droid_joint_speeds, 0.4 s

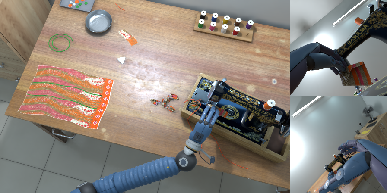R joints 51 40 -21 127 -121 52 -77, 660 -102 496, 14 99 -6, 99 -14 0, 116, tips 15 -27 139, 23 111 142, 6 111 142, -11 111 137. L joints 29 13 -13 94 -80 -43 78, 914 365 173, 82 52 -22, -19 -12 -97, 0, tips 15 -39 143, 23 -46 142, 6 -44 143, -10 -42 138. Torso joints 324. Camera 512 182 1337, 15 31 -94, 86 -50 -2

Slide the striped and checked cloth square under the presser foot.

[0.00, 0.00, 0.00, 0.00, 0.00, 0.00, 0.00, 0.00, 0.000, 0.000, 0.000, 0.000, 0.000, 0.000, 0.000, 0.000, 0.000, 0.000, 0.000, 0.000, -0.01, 0.01, 0.01, 0.00, 0.00, 0.00, 0.00, 1.00, 0.000, 0.000, 0.000, 0.000, 0.000, 0.000, 0.000, 0.000, 0.000, 0.000, 0.000, 0.000, 0.000]
